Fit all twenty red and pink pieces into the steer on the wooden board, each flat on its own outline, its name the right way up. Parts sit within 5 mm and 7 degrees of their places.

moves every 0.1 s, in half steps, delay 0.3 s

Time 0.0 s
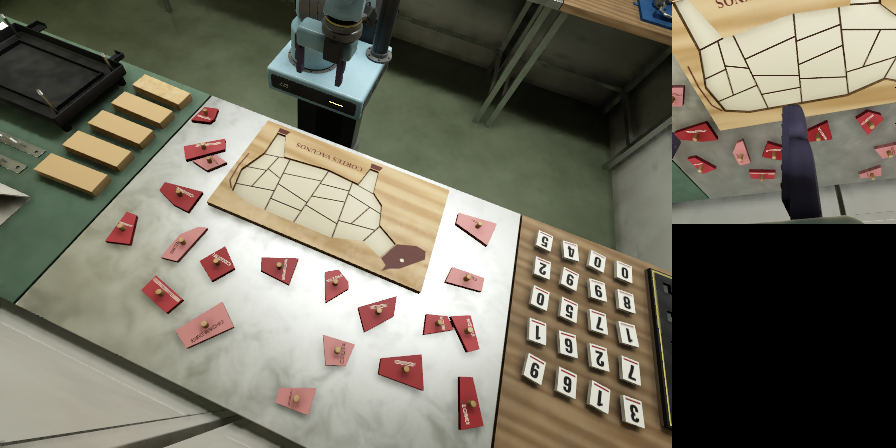C561 R510606390500600500592500461072e502522464

hold
R500504500
R500516500e500516500
R500532500e500534500
R500544500e500542500
R500550500e501542497
R500550500e501542497
R502544499e500542500
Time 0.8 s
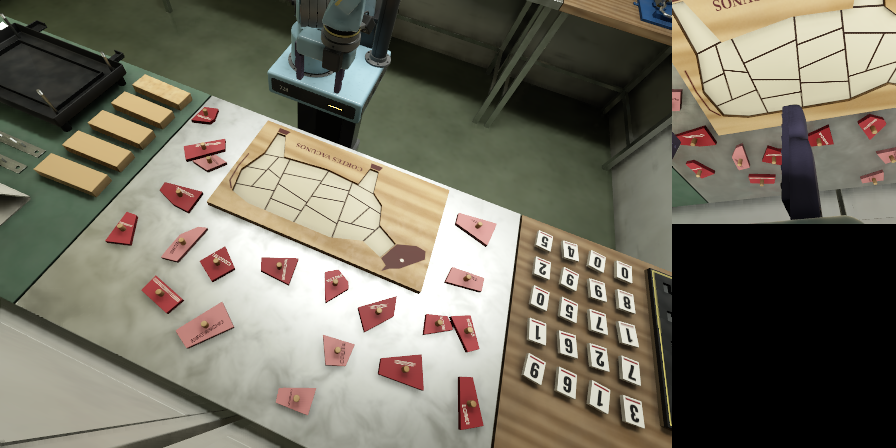C561 R510611390500600500592500461072e502526463

R500540500e498542501
R500540500e500542500
R500538500e501540502
R500534500e499540503
R500522500e498534505
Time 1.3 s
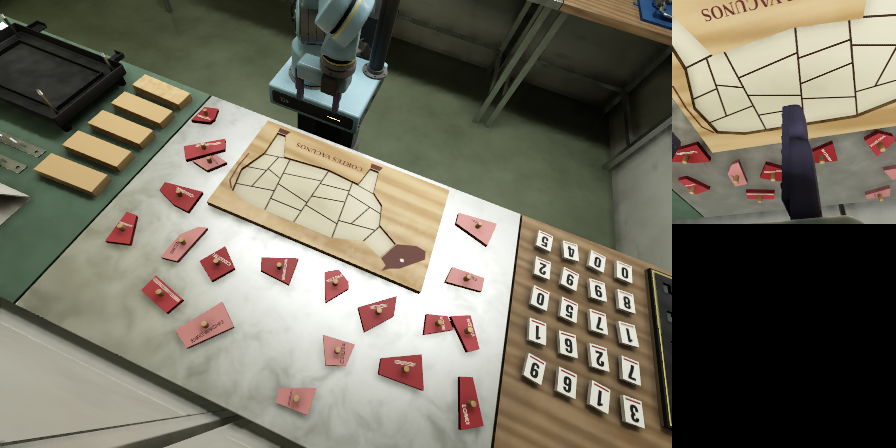C561 R510624390500600500592500461072e502538463

hold
hold
hold
hold
hold
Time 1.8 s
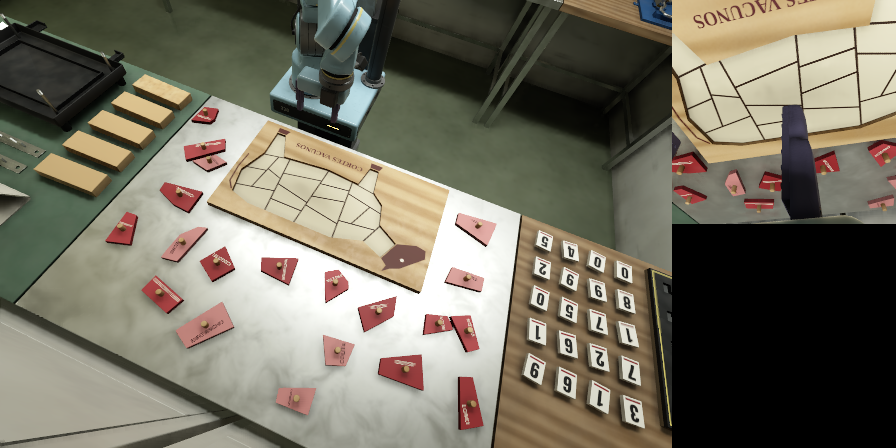C561 R510630390500600500592500461072e502547464

R491504504500504500460
R480510510500510500460
R460516518500518500460
R441522525500526500462
R420530536500536500500
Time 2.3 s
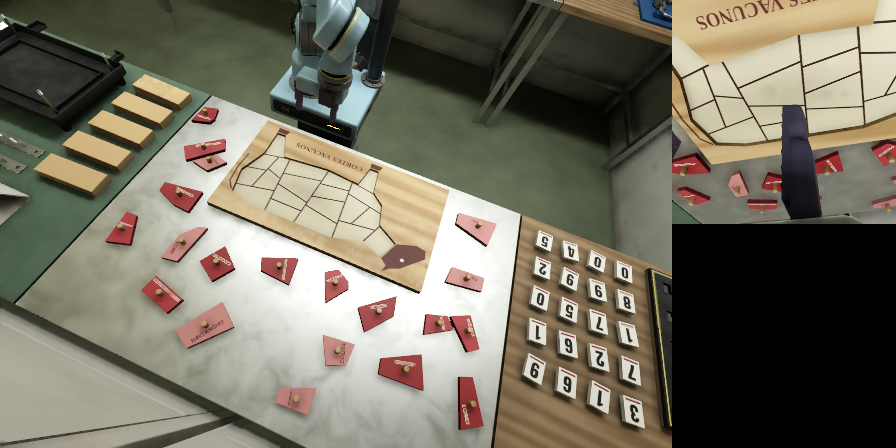C561 R508631390500600500591500459069e501547464

R405536543500544500500
R398540547500546500500
R398540547500546500500
R396538548501548502500
R397540549501548502500
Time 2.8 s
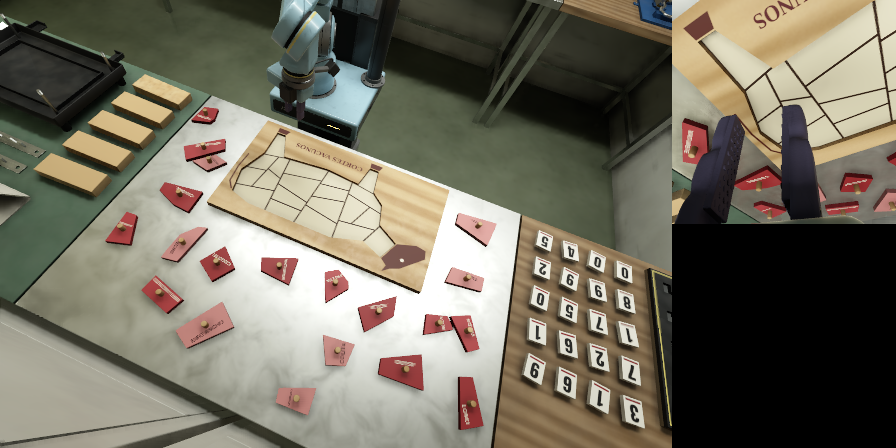C561 R488639400500600500573500432026e498545468

R399540549500548500500
R396540548500548500500
R397536545501546502500
R398534547501546502500
R398526547500546500500
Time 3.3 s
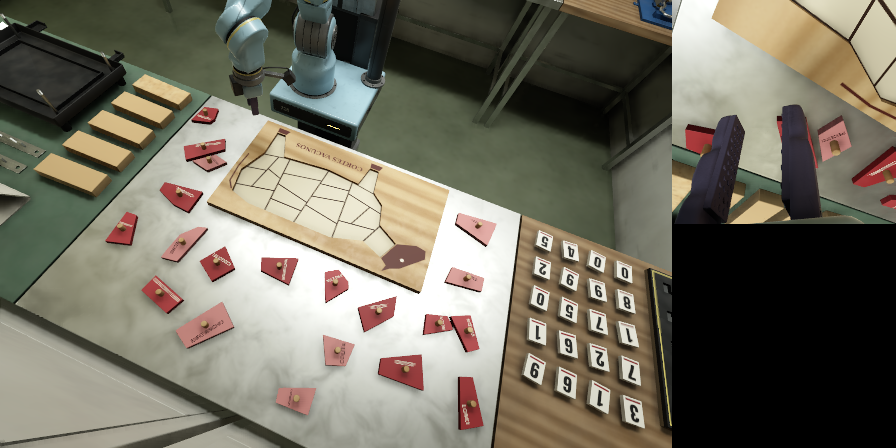C561 R460650413501600500536500407026e491546467

R402520545500546500500
R413524541501540502500
R431528532501532502500
R453530522500522500500
R471528513500512500500
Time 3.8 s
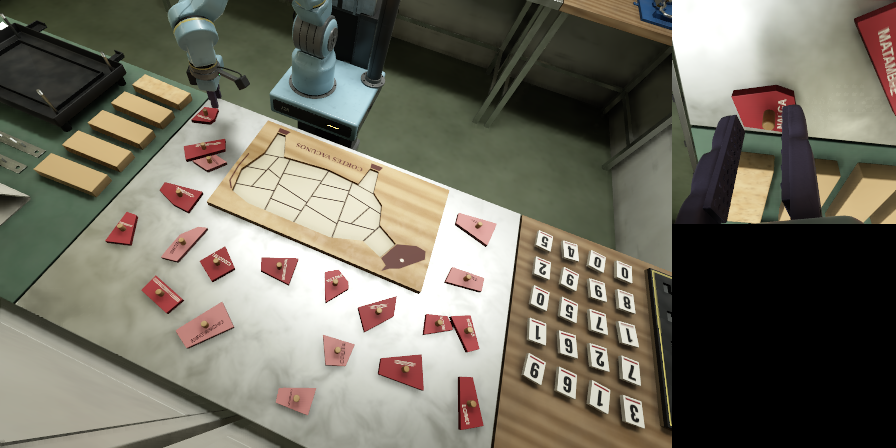C561 R432658425500600500492500400026e480549461

R487518506500506500500
R496506502
hold
hold
hold
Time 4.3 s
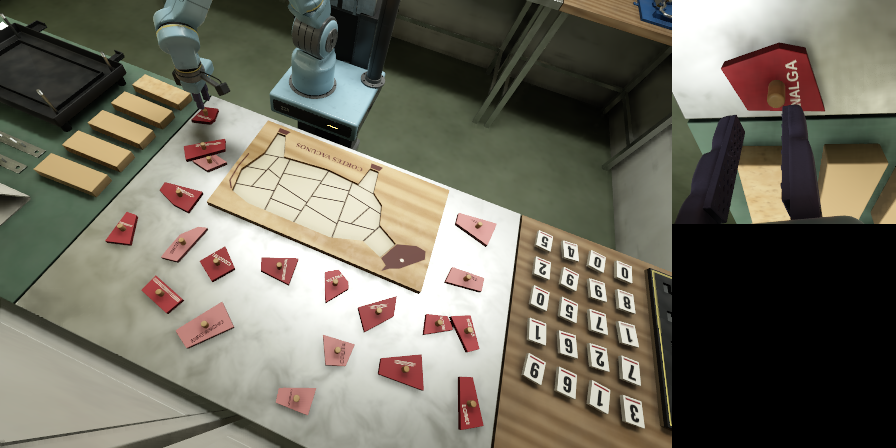C561 R423664430501600500477500403026e471554456

R500510496499500503500
R501522493
R503526496
R501524502
R502520504
R502512504500500500474
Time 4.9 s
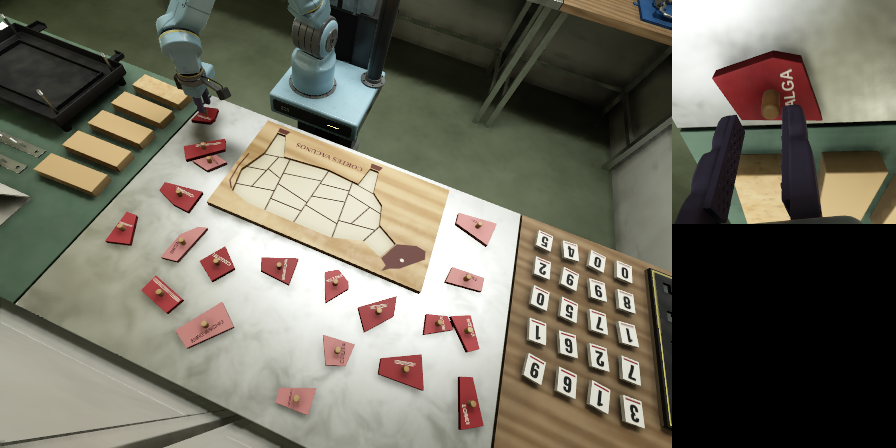C561 R423667429499600500477500403026e471555454

R501504502
hold
hold
hold
hold
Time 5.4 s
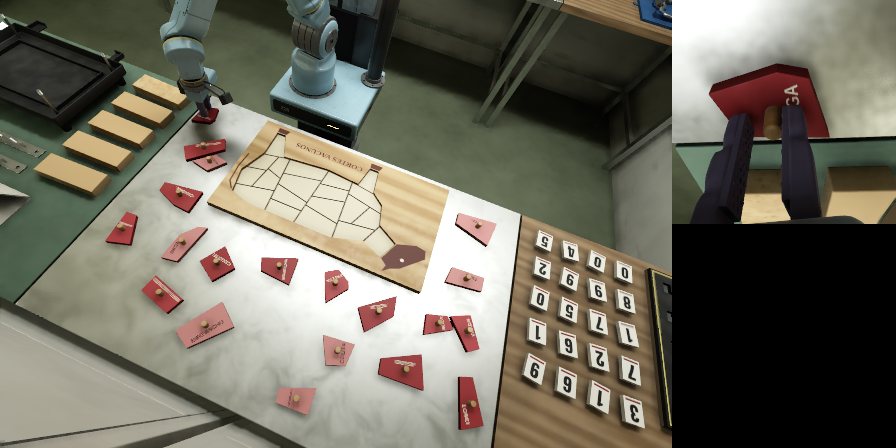C561 R423671429499600500477500403014e469556452

hold
hold
R500478500
R500454500500498500500
R503444496500492500500
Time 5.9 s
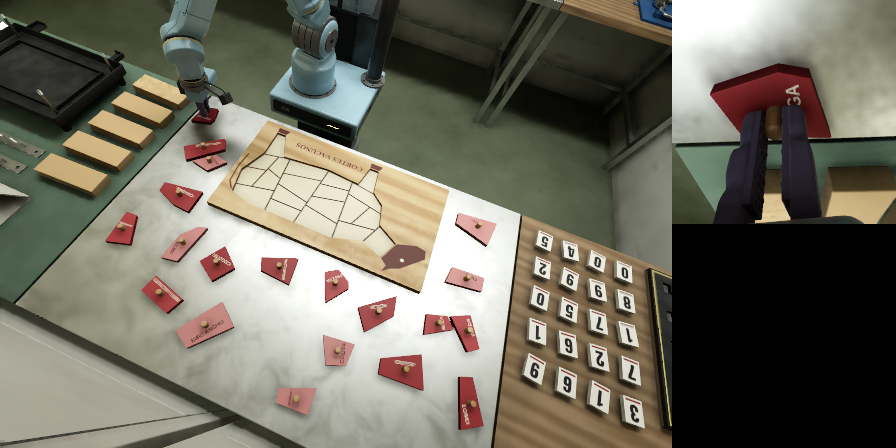C561 R423671429499600500477500403010e469556452

R508448489500482500500
R514458479500466500500
R521468471500448500500
R530478458502428499500
R537486452502416499500
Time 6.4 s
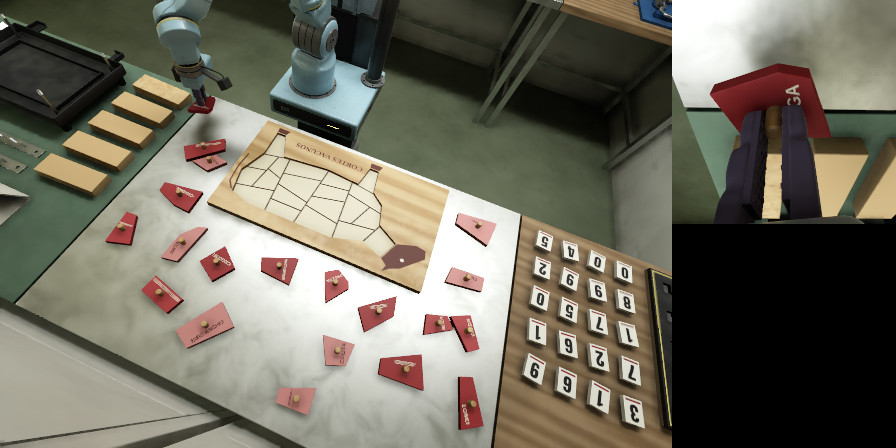C561 R424659428499600499487499401010e474552458

R539492449500410500500
R539492449498408501500
R537492450500410500500
R539494449500410500500
R539498449499412498500
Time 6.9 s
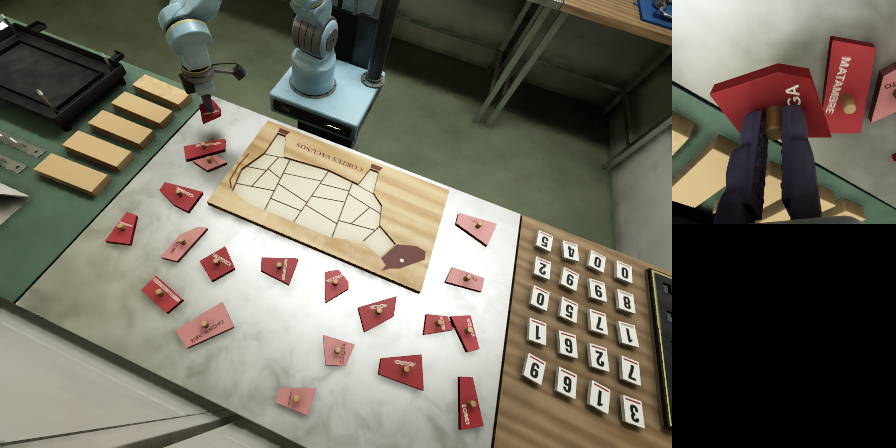C561 R433654416500600500558500419010e477550460

R537500450499410498500
R537502450500408500500
R540504451500410500500
R539506449500412500500
R539508449498410501500
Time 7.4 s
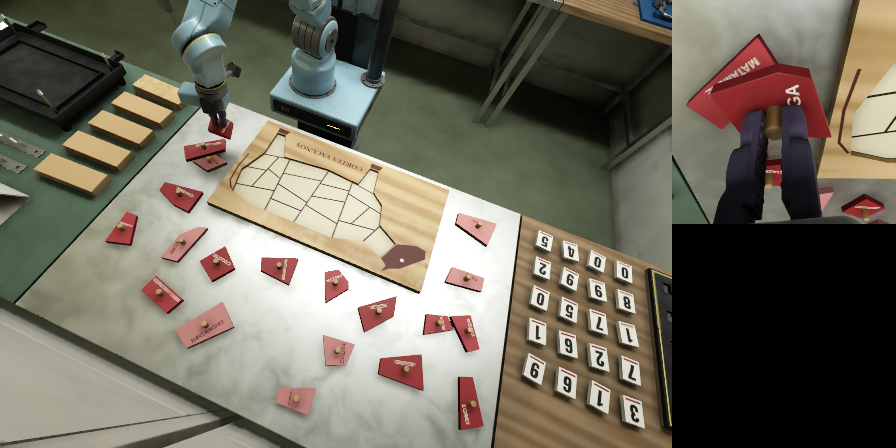C561 R444653402500600500600500493010e476552457

R537510450497410499500
R537512450499410498500
R532510457500424500500
R528510466498440501500
R520516477500456500500
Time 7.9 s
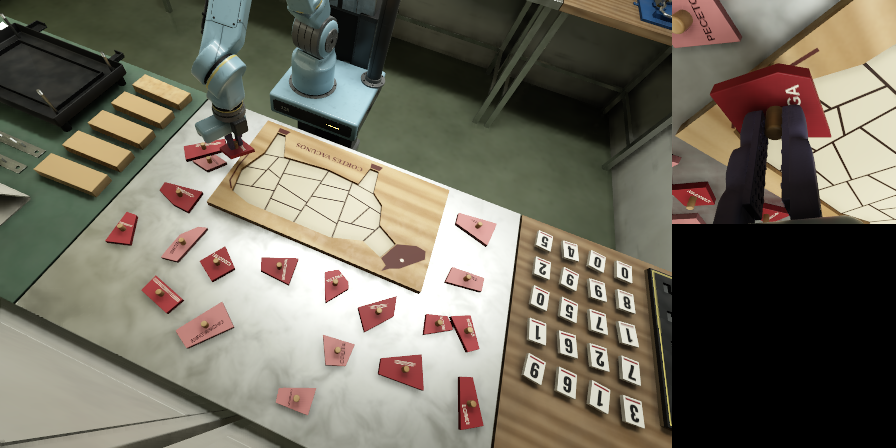C561 R455655388500600500570500572010e473555451

R511524486500474500500
R505530493
R502528499500498500500
R501518502
R498506501
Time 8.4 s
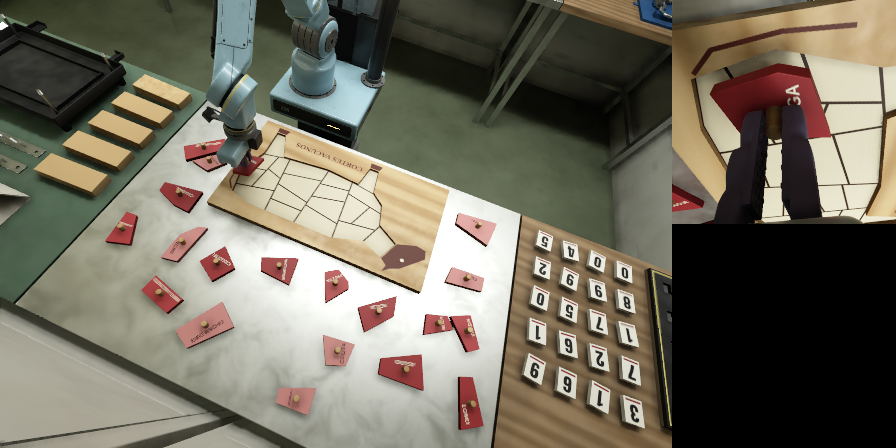C561 R460660380500600500532500595010e470560445

hold
hold
R500500500
hold
R502500499
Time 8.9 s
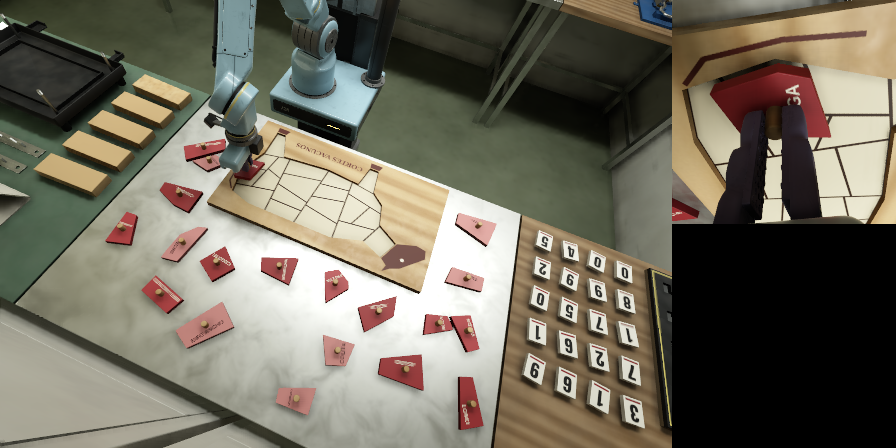C561 R460664381500600500532500595010e469561443

R504502496
R505506493
R502512495
R499514498
R499514503
R499514503
R498510501
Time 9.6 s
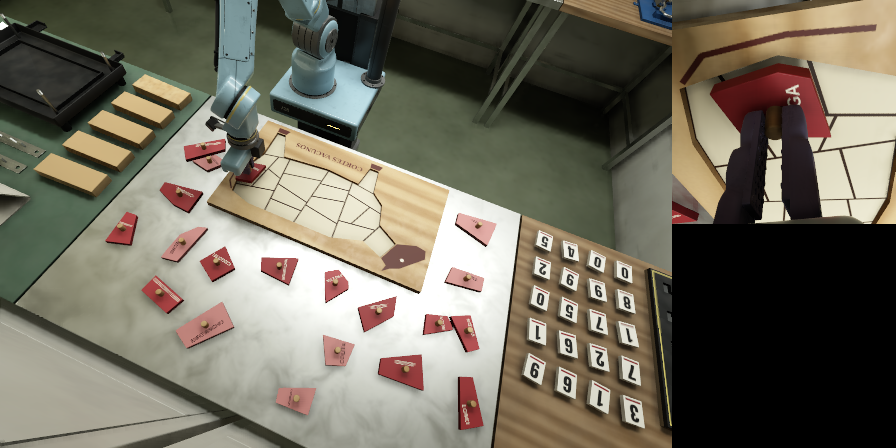C561 R461666379500600501532500595010e469562441

R500506500
hold
hold
R500502500500500500510
hold
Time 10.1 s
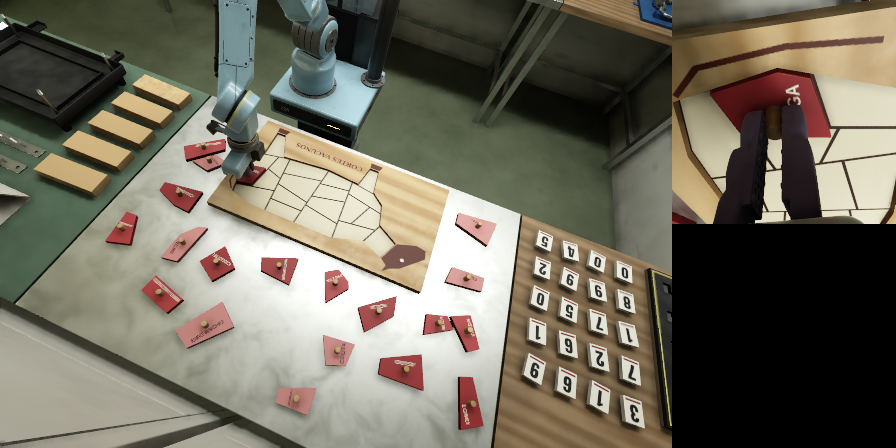C561 R461668380500600500532500595010e469563440

hold
hold
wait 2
R501476502
R500454504
R492450506
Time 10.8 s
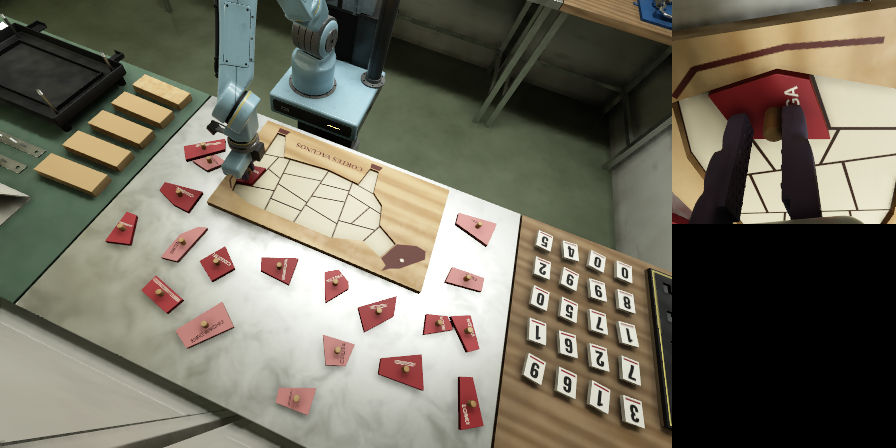C561 R461668380500600500532500595020e469563440

R481460507500500500505
R466472513
R450486521
R429498529
R419506534
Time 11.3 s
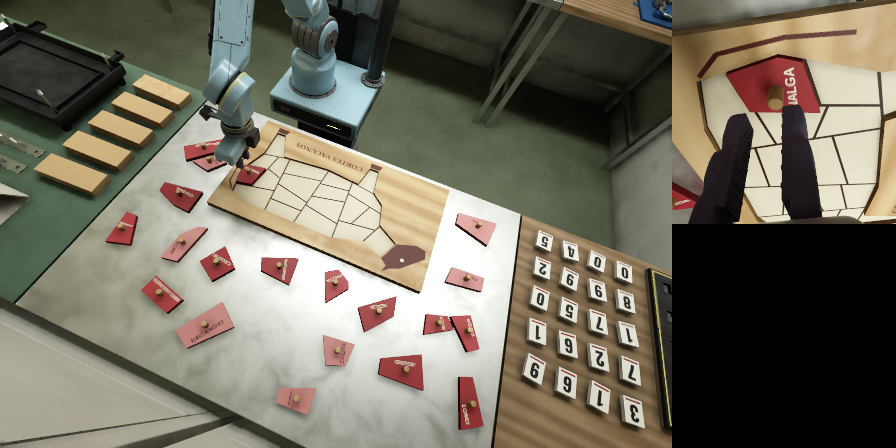C561 R458658381500600500532500595023e470559445

R422518532
R438526524
R457530517
R476528510
R489518505
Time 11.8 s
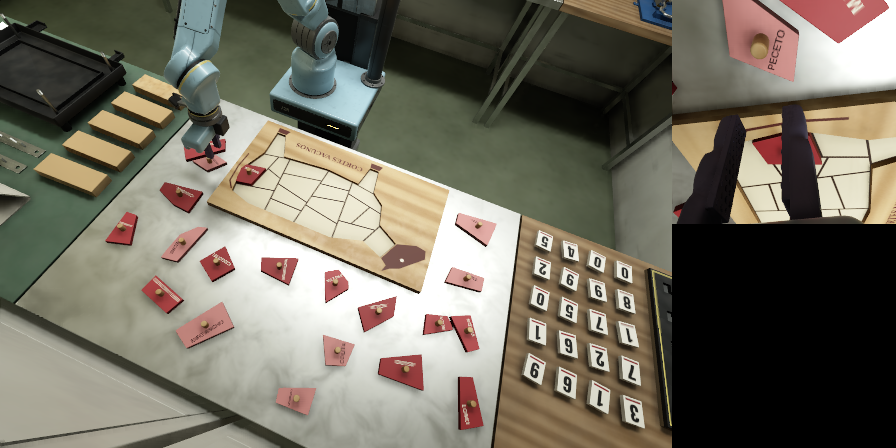C561 R439659389500600500532500595025e462560450

hold
R500502500
hold
R500500500
hold
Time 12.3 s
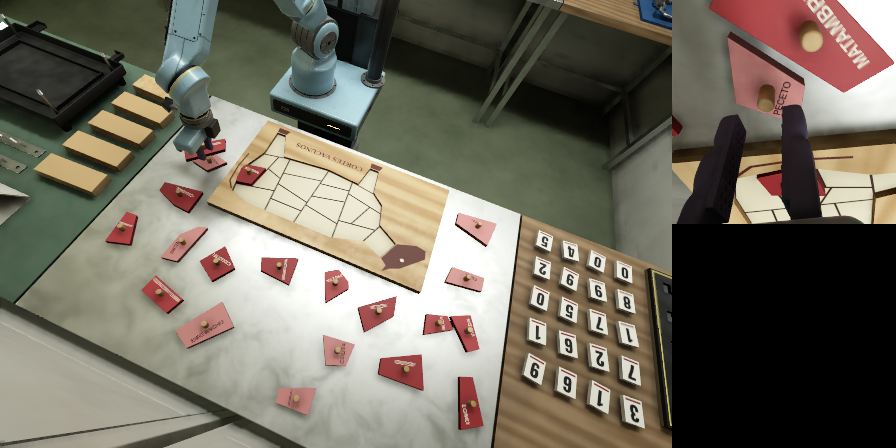C561 R434664391500600500532500595025e458562450

R500502500
R501510497
R502520495498500501500
R501526493
R500524496
R498518496
R499512498500500500474
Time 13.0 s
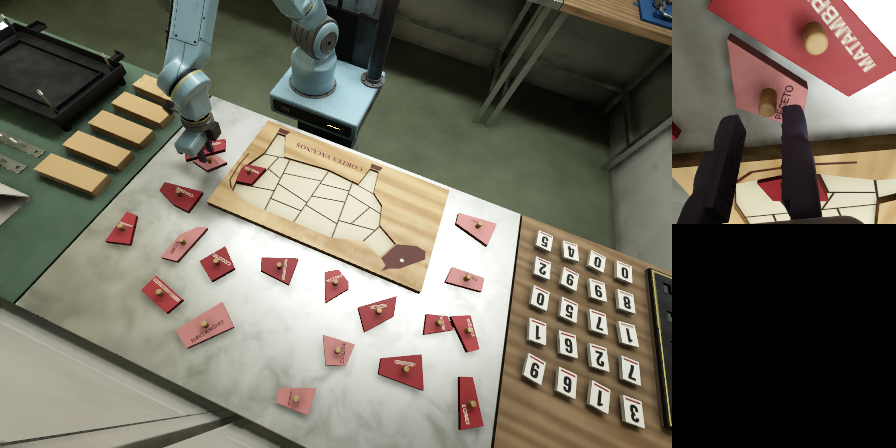C561 R434667391500600500532500595025e457563448

R499506498
hold
hold
hold
hold
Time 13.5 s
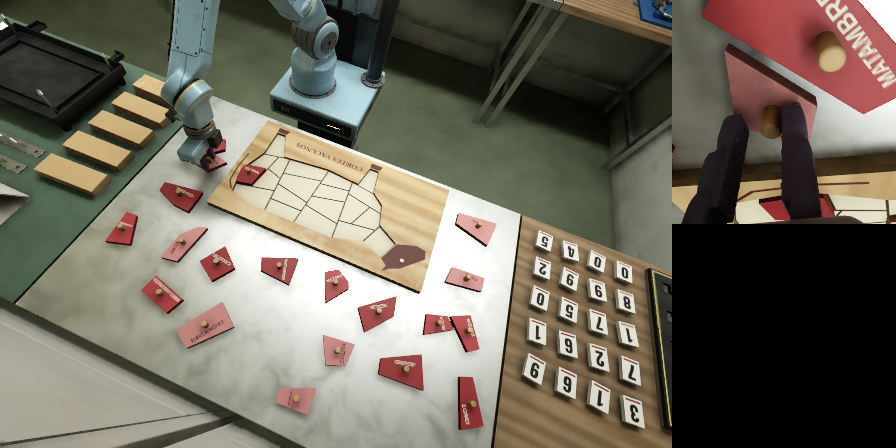C561 R434671390500600500532500595019e456565446

hold
hold
R500476500
R502454499
R510444502500498500500
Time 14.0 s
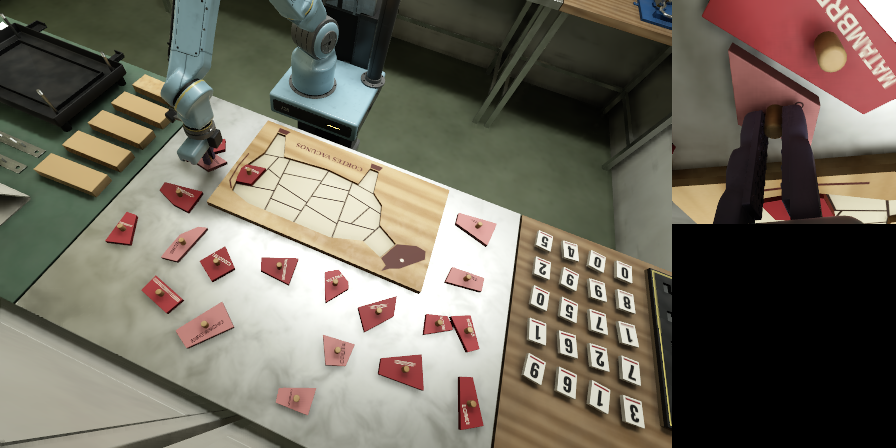C561 R434671390500600500532501595010e456565446

R521448503500492500500
R544454503500484500500
R566464502502476499500
R589482504502468499500
R602496507500462500500
